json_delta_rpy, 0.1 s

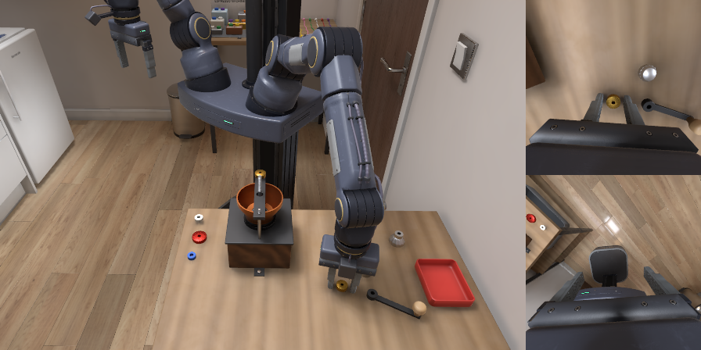R 367 -87 1129, 0 0 -100, 0 -100 0, 110. L 434 616 834, 0 0 -100, -40 92 0, 37. Base. Camera 924 778 1500, -63 -49 -61, -61 79 0

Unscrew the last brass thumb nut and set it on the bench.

{"left": {"position": {"x": 0.1, "y": -0.2, "z": 8.5}, "rotation": {"roll": -0.1, "pitch": 0.1, "yaw": -1.5}}}
